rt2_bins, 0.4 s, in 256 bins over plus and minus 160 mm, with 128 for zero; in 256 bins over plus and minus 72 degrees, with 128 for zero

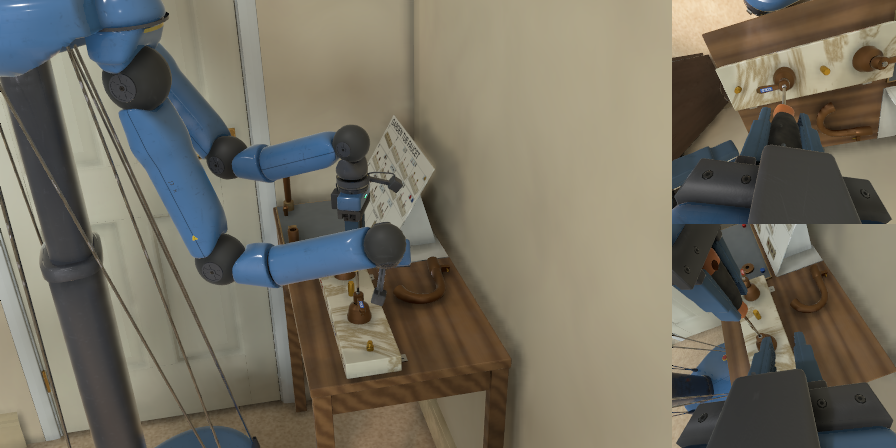R 501 -263 236, 27 74 -62, 94 -34 1, 26. L 469 -168 243, 0 0 -100, 54 84 0, 33. Base. Camera 52 -1477 1009, 24 85 -47, 95 -30 -6

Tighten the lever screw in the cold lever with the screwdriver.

0 128 128 128 128 128 128 185 128 127 135 128 129 175 254 128 128 128
